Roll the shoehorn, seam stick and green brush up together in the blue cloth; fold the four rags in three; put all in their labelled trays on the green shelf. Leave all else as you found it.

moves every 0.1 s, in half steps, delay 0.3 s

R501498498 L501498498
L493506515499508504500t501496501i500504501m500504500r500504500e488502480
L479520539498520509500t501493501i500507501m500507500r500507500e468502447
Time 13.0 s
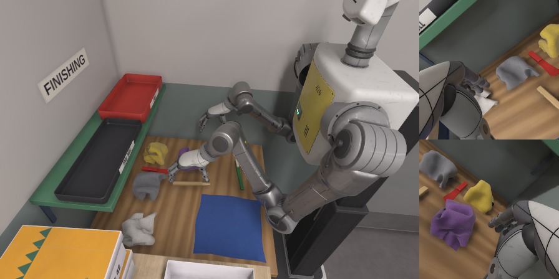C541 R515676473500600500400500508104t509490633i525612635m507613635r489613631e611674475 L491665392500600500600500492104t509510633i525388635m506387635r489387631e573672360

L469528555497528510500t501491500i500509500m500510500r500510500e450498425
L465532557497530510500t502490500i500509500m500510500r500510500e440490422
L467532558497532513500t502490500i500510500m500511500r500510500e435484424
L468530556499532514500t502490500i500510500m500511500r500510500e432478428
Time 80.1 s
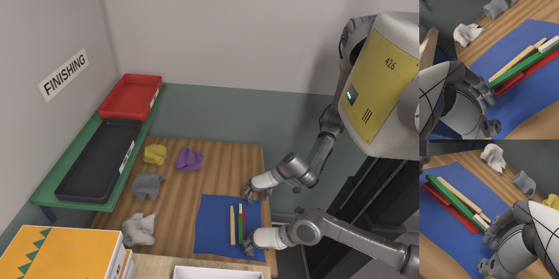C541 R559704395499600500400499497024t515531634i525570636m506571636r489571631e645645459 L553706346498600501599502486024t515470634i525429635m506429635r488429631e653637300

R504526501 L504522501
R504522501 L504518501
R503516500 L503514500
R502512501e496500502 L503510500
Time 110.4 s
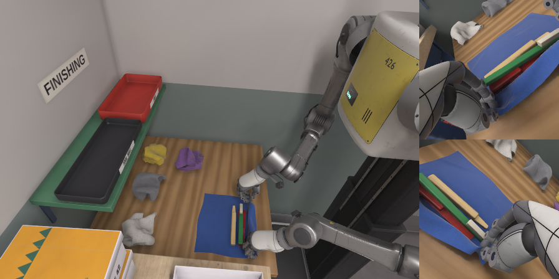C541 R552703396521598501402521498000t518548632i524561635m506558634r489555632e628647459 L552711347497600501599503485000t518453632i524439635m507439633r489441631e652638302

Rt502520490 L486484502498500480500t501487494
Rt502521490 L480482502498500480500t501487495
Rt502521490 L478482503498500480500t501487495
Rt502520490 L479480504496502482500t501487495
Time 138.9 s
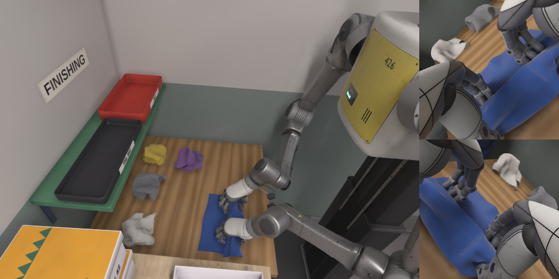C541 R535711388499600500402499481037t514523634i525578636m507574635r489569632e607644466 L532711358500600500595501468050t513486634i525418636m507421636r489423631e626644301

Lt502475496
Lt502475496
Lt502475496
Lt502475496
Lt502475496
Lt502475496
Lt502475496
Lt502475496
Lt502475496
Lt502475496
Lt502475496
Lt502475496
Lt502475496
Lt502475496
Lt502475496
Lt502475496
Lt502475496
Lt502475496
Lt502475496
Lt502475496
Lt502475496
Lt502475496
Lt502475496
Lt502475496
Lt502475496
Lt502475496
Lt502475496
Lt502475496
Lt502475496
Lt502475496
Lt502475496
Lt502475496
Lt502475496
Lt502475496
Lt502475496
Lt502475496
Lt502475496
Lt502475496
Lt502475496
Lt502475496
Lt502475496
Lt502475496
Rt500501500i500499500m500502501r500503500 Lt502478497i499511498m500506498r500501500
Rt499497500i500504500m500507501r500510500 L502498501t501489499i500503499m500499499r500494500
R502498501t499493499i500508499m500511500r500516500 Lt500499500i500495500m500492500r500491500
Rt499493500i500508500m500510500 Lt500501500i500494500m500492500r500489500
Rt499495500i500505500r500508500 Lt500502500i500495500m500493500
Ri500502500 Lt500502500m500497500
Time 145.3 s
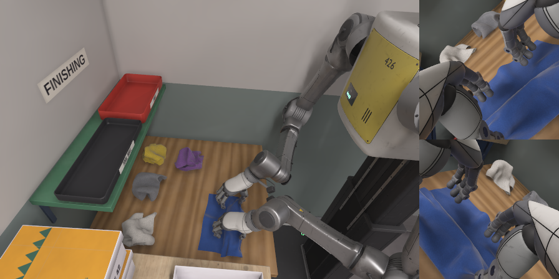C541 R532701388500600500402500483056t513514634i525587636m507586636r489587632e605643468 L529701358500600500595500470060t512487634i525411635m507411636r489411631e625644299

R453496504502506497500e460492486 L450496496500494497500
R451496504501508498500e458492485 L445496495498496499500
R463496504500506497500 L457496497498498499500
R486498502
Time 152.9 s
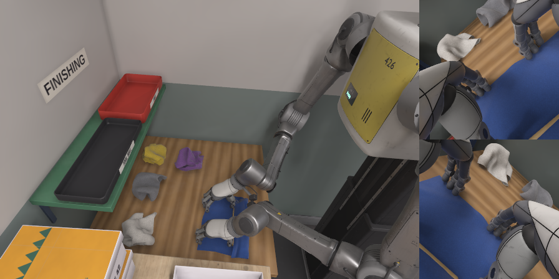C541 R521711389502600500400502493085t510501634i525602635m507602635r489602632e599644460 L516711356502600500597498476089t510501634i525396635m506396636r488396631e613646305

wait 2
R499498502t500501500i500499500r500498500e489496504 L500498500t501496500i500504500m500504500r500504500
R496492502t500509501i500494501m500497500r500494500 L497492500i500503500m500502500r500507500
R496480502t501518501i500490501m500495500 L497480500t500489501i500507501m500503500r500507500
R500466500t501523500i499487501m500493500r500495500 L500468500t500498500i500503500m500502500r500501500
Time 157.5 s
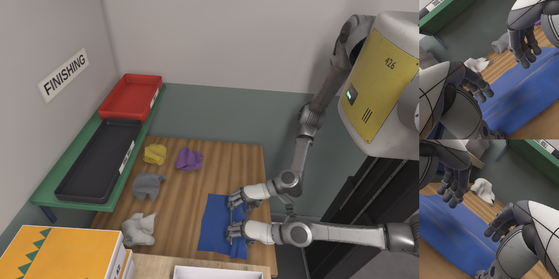C541 R541708386463593497407463493057t513514634i525587635m506588635r489589632e620646465 L539708357464593508590537478057t513486634i525412635m506412635r489412631e656639325

hold
hold
L502498501
R503500500
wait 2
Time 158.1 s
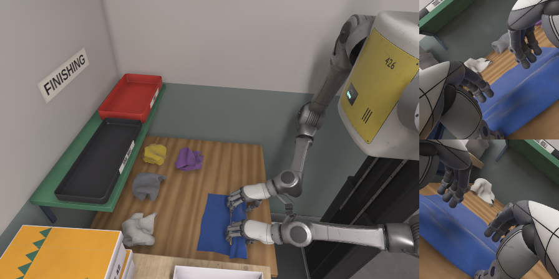C541 R541708386463593497408463493057t513514634i525587635m506588635r489589632e620646465 L538708357464593508590537478057t513486634i525412635m506412635r489412631e655639325

hold
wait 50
R503476500t500499500i500501500m500501500r500501500e499498507 L504476501t500501500i500499500m500499500r500499500
R506454499e503498512 L506456499
R506454499 L507454498
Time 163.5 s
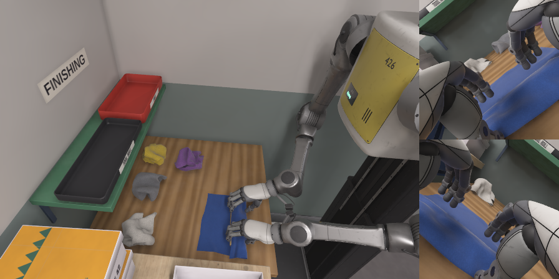C541 R541708386463593497408463493057t513514634i525587635m506588635r489589632e620646465 L538708357464593508590537478057t513486634i525412635m506412635r489412631e656639325

R504468501t500502500i500498500m500498500r500498500 L504466498t500498500i500502500m500501500r500502500
R499482502502502494500t501506500i500494500m500494500r500494500 L496480499499498494500t501494500i500506500m500505500r500506500e481502457
R492492504501506488500t501509500i500491500m500491500r500491500 L489492501499496489500t501491500i500509500m500508500r500509500e461508449
R483498505500506484500t501509500i500495500m500495500r500495500 L480500500497496485500t501495500i500505500m500510500r500505500
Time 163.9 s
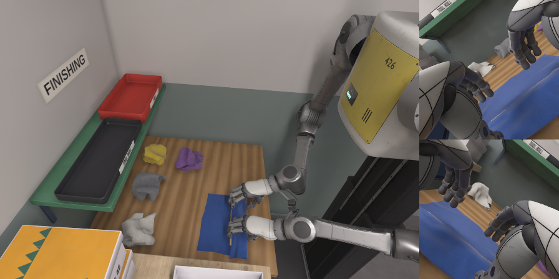C541 R542701386463593497407463493059t513514634i525588635m506589635r489589632e621646466 L539700357464593508590537478059t513486634i525411635m506412635r489411631e656638317

R477500507500506484500t500503500i500496500m500495500r500495500 L474502497497496485500t501497500i500505500m500504500r500505500
R470500512500506484500t500502500i500496500m500496500r500496500 L467502497497496485500t500497500i500504500m500504500r500504500
R466502514500506484500t499500500i500499500m500499500 L460502499498496483500
R459504516500506484500t500508499i500496500m500498500 L452502500496496482500i500501500m500501500
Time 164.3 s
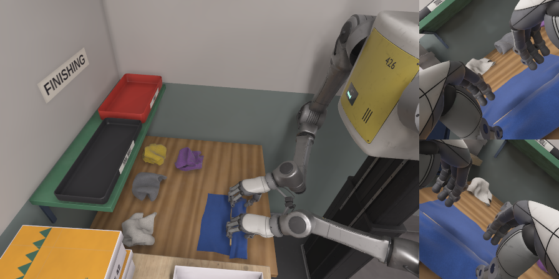C541 R540700387471596498404471496042t514523634i525580635m506581635r489582632e621646465 L536699357471596506594530480043t514479634i525419635m506421635r489419631e650640309

R451506520502506484500t500501500i500499500e455498495 L444504497495496483500t500491498i500505499m500503499
R446510523502506484500t500503500i500498500e450496499 L437508496497496485500t499500500i500501500m500499500
R442512525500504484500t500498501i500501500e448494498 L430512495497494485500t500494499i500503500m500502500
R435514528500506484500e445490495 L425516495497494485500t499503501i500498501m500499501
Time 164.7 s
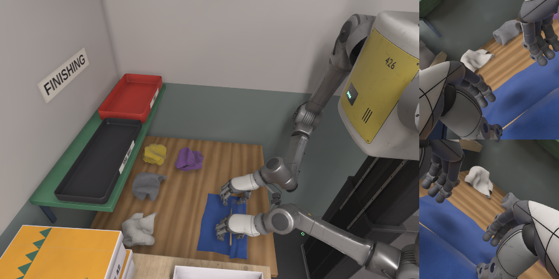C541 R532701390482598499402482500034t515526633i525576635m506578635r489578632e616646463 L528700356483598504597518483037t514476634i525423635m506423635r489423631e636643304

R436516526501506486500 L427516496496496486500i500498500
R459510516 L452510496497498490500
R487502507
R503496502500500500500 L503496500
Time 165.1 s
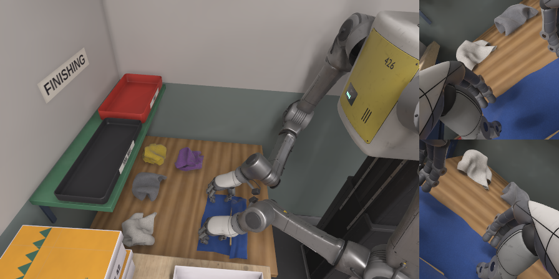C541 R519704395494600500400494504035t514525634i525577635m506577635r489578632e605645463 L513704355494600501599506486032t515473634i525425636m506424635r489423631e618646305

hold
hold
R499512502 L497512500
R497524500 L497524500
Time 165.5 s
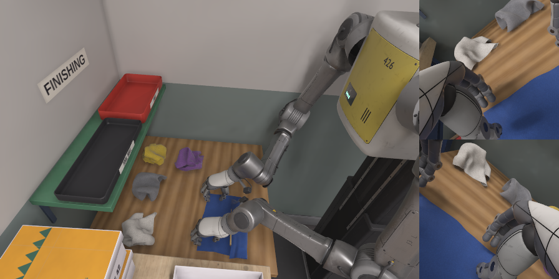C541 R516705397497600500400497504036t514525634i525577635m506577635r489578632e600644462 L509705354497600500599503487035t514475634i525423635m506424635r489423631e610646305

R500526500499500502500 L499526502500500503500
R502520501 L502520501
R503516500 L503516500
R500514500 L503514500
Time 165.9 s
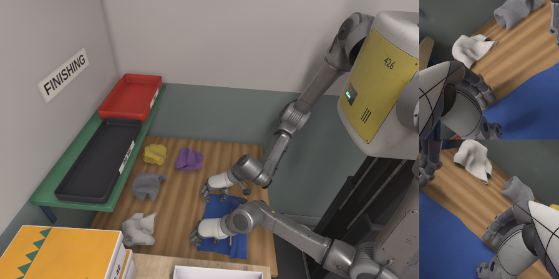C541 R515708397497600500400497505036t514525634i525577635m506577635r489578632e600644461 L508708354497600500599503487035t514475634i525423635m506424635r489423631e610646306

R500512500 L500510500
R502510501 L500508500
hold
hold
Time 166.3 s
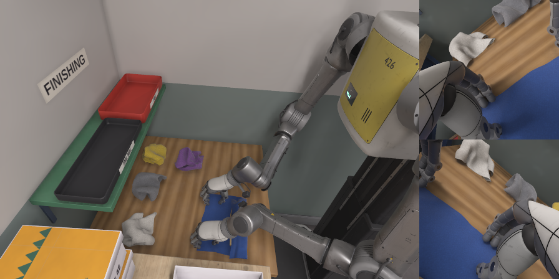C541 R515711397496600500400496505036t514524634i525577635m506577635r489578632e601644460 L508711355496600501599504487036t514475634i525423635m506424635r489423631e610646308

hold
L503510500
Lt500499500
hold
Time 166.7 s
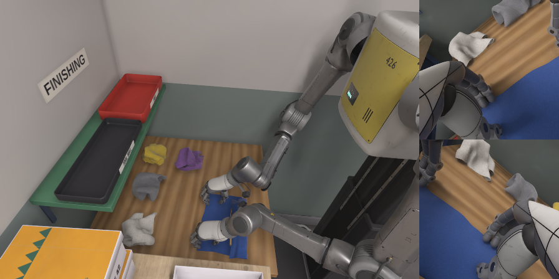C541 R516712397497600500400497504036t514525634i525577635m506577635r489578632e600644460 L508712355496600500599504487036t514476634i525423635m506424635r489423631e609646308

Lt500499500
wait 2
Rt500502500i500499500m500498500r500497500 L503508500t500498500i500501500m500502500r500502500
R504510501t500501500m500499500r500495500 L506508499t501496500i500504500m500504500r500504500
R507510501t501507499i500497500m500498500r500494500
Rt501513497i499494499m500497499 L506508499i500501500m500501500r500505500
R506508499t501517496i499492498m500496498 L506508499t501490498i499504499m500503499r500505500
R504508501t501515497i499493499m500496499r500499500 L506508499t501484496i499507498m500504498
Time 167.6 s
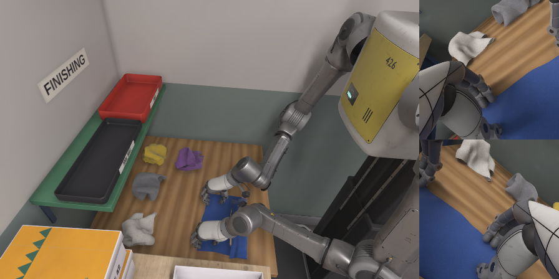C541 R516712397497600500400497504035t514525634i525576635m506575635r489575632e600644460 L508712355497600500599503486034t514475634i525425635m506425635r489425631e609646308

Rt500509498i500495499m500497500r500498500 L504508501t501484496i499508498m500504498
R507504501t499505499i500496499m500497500r500497500 L504506501t500488497m500503499r500502500e502500497
Rt499504499i500496499m500496500r500496500 L507502501t499494499i500503500m500503500r500502500
Rt499503500i500497500 Lt499497500i500503500r500502500
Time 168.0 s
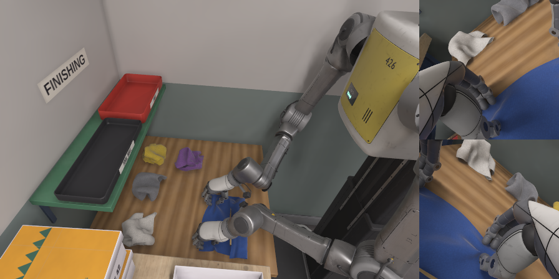C541 R516712396496600500400496504013t517540631i524569634m506571634r489571632e601644460 L509712354497600500599503487021t516467632i524430634m506429634r489430631e610646308

Rt499503499i500497500m500498500r500498500 Lt499497500i500503500m500503500r500503500
Rt499503499i500497500m500498500r500498500 Lt499497499i500503499m500503500r500503500
Rt499501500r500497500 Lt499498500i500502500r500503500
Rt498498502i500500501m500499501 Lt498501501m500501501r500503500
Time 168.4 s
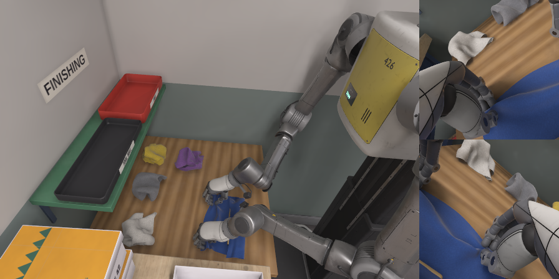C541 R517712396496600500400496505005t518545630i524564633m506567633r489567632e602644460 L509712355496600501599504487006t518456630i524435633m506433633r489432631e611646307

Rt498495502i500502501 Lt498504502i500499501
Rt498494502r500498500 Lt498505502r500502500
Rt498494502i501503501 Lt498505502i501498501r500502500
Rt498494502m500501501 Lt499505502
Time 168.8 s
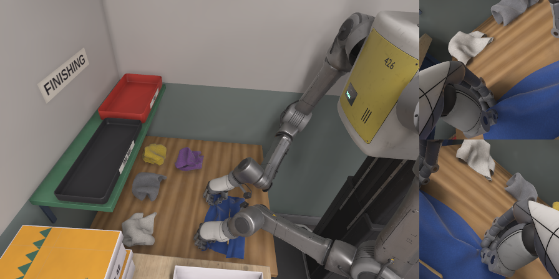C541 R517712396496600500400496505000t518547630i524562633m506565633r489564632e602644460 L510712355496600501599504487001t518454630i524438633m506436633r489436631e611646307

Rt498494502i501503501 Lt499506501i501497501m500499501
Rt498494502i500503501 Lt499506501i500498501r500501500
Rt498493502 Lt499506502i500498501
hold
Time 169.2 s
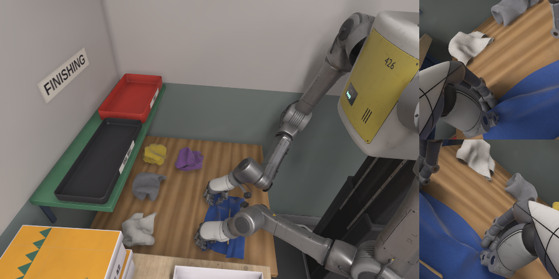C541 R517712396496600500400496505005t518543632i525564634m506565634r489562632e602644460 L510712355496600501599505487005t517458632i524437634m506436634r489439631e611646307

Rm500501501
hold
hold
hold
Rt499494502m500502501
Lt499505501
Ri500502501
hold
hold
hold
Rr500499500
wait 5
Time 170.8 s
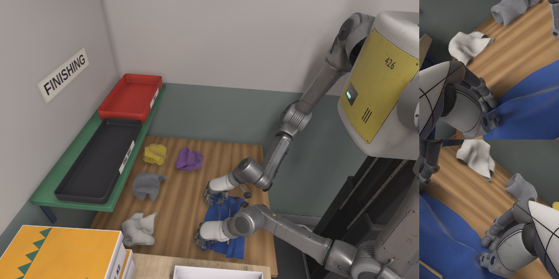C541 R517712396496600500400496504009t517541633i524566635m506565635r489561632e602644460 L510712355496600501599504487008t517460633i524436635m506436635r489440631e611646307

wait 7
R503496502 Lt499503501
R503486502e495498509 Lt500498500i500502500m500502500
R504486501t499494501i500503500m500503500r500504500 Lt500492497i499505498m500503499
Rt499492500i500506500m500507500r500510500 Lt501488496i499507498m500504499
R504498501502500501500t498490500i500509500m500509500r500510499 Lt500490496i499506498m500503499r500501500
R506498499500500503500t499492500m500507500r500511500 Lt500493498i500504499
R508500499r500508500 Lt500493498
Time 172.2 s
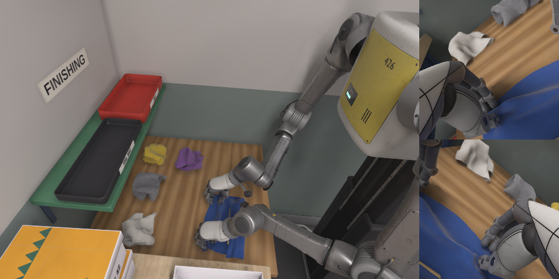C541 R517710396496600500400496505015t516536634i524567635m506567635r489561632e601644461 L510712355496600501599504487007t517460633i524437635m506437635r489440631e611646307

R509500502 Lt500493498i500505499m500502500
R507500501500500503500 Lt500493498r500501500
R507498501 Lt500492497
L503504500t500491497i499506498m500502499r500502500
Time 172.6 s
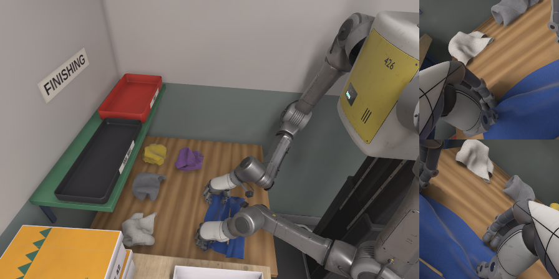C541 R518710396495600500400495505034t514526634i524576635m506576635r489576631e602644461 L510712355496600501599504487000t518454631i524440634m506440633r489441631e611646307

R504500501 Lt500491497
Lt500491497m500502499
R501502498 Lt500491497m500502500
R500506500 Lt500491497
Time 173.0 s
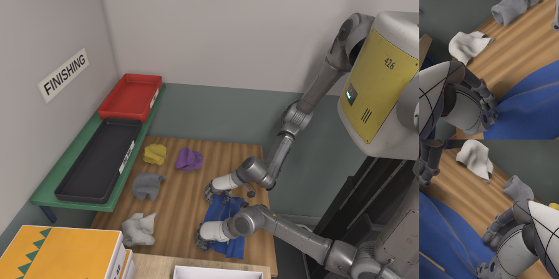C541 R519710396494600500400494504035t514525634i524577635m506576635r489578631e604645461 L510712355495600501599505487000t518454632i524440634m506441634r489442631e611646307

R500508500 Lt500491496i499507498
R502510501 Lt500491496m500503499r500501500
R502510501 Lt500491497
R502510501 Lt500490497
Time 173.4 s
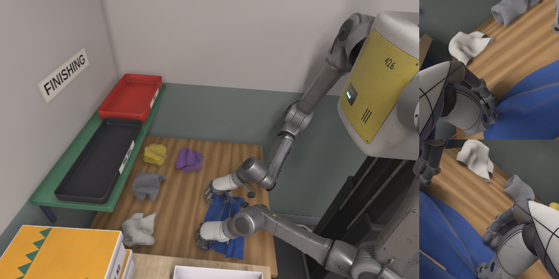C541 R519711396494600500400494504035t514525634i524577635m506576635r489578631e604645461 L510712355495600501599505487000t518454632i524440634m506441634r489443631e611646307

Lt500490496
Lt500490496i499508497
Rt500499501 Lt500490496m500503499r500501500
Lt500490496
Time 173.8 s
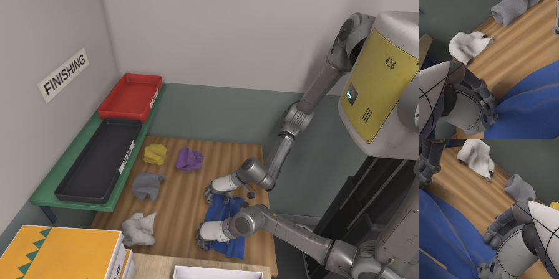C541 R519712396494600500400494504035t514525634i524577635m506576635r489578631e603645461 L510712355495600501599505487000t518454632i524440634m506442634r489444631e611646307

Lt500490496
Lt500490496
Lt500490496
Lt500490496
Lt500490496
Lt500490496
Rt500499500 Lt500490496
Lt500490496
Lt500490496
Lt500490496
Rt500499501 Lt500490496
Lt500490496
Lt500490496
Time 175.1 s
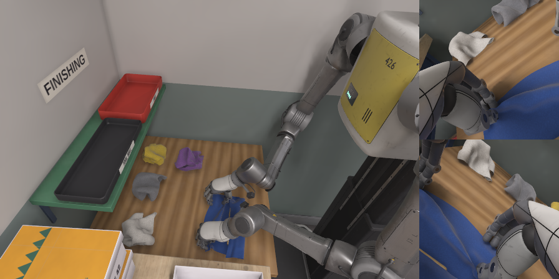C541 R519712396495600500400495504036t514525634i524577635m506576635r489578631e603645461 L510712355495600501599505487000t518454632i525440634m506442634r489445631e611646307

Lt500490496
Rt500501500i500499500m500499500r500498500 Lt500490496
R504510501501500506500r500495500 Lt500490496
R506510502501500508500t500505499i500498500r500494500 Lt500490496
R506510502501502508500t501511498i500495499m500498499 Lt500490496
R504510501501502508500t501512498i500494499m500497499 Lt500490496
R504510501500500510500t501514497i500494498m500496499r500499500 Lt500490496
R506508499500500510500t500511497i500494498m500496499r500498500 Lt500490496
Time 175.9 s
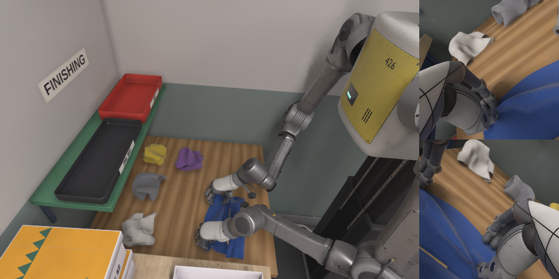C541 R519711396492600500400492504033t515526634i524575635m506575635r489572631e604645461 L510712355495600501599505487000t518454632i525440634m506442634r489445631e611646307

R506506502501500511500t500508498i499495499m500496499r500497500 Lt500490496
R507504501501500511500t499505499 Lt500489496i499507498
Rt499503500i500497500m500497500r500498500 Lt500489496
Rt499502500r500498500 Lt500489496
